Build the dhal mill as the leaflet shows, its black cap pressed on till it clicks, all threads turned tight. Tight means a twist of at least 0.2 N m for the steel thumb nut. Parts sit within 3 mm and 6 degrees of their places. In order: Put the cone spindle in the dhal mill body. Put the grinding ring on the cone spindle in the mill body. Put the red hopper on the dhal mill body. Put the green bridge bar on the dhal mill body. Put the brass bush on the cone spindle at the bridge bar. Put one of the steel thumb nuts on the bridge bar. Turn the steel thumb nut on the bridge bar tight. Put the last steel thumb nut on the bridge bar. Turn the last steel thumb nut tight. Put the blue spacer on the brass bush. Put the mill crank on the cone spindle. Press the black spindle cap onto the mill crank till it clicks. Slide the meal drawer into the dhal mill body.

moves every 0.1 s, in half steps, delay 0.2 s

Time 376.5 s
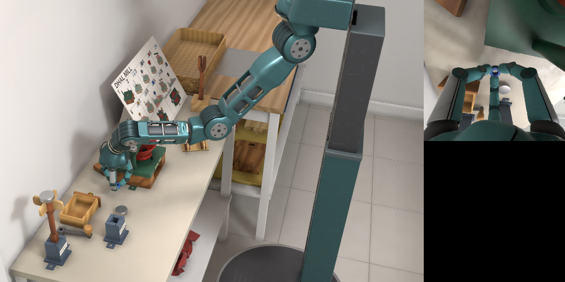C535 R438794599500600500584500446016t500485652i515509652m486508652e517738606

R597454478501506499500
R600454483500508497500
R596450492500510497500
R580444510500510497500
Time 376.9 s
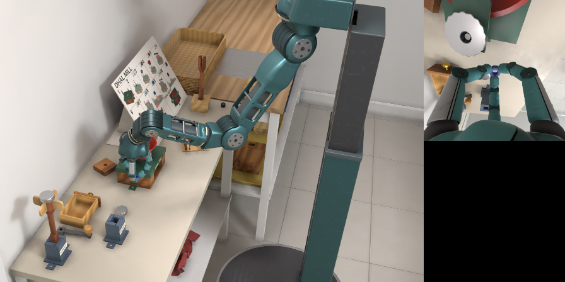C535 R456782594499600500582501443016t500485652i515509652m486508652e530746605

R558440530500510497500
R524440555500510497500
R489442573500512497500
R463446584501510499500
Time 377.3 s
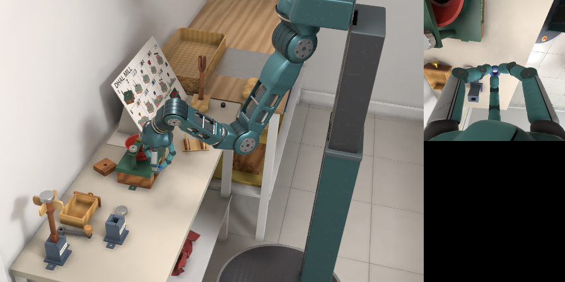C535 R473770595499600499578500438016t500485652i515509652m486508652e537750605

R449454586501508499500
R442460585501508499500
R439462582500506500500
R445468573501506501500
